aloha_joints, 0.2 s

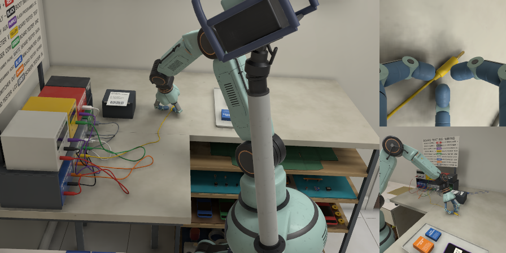R joints 28 13 110 -40 38 153, 383 -341 865, 0 -54 -84, -86 -43 27, 20, tips 0 -18 133, 16 9 133, -15 9 132. Torso joints 114. Base. Camera -117 1117 1683, 24 -83 -51, -95 -31 6
[0.491, 0.227, 1.914, -0.703, 0.656, 2.676, 0.14, 0.000, -0.018, 0.133, 0.016, 0.009, 0.133, -0.015, 0.009, 0.132, 0.114, 0.000, 0.000, 0.000]

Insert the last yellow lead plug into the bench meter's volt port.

[0.494, 0.247, 1.921, -0.727, 0.632, 2.703, 0.14, 0.000, -0.018, 0.133, 0.016, 0.009, 0.132, -0.015, 0.009, 0.132, 0.114, 0.000, 0.000, 0.000]
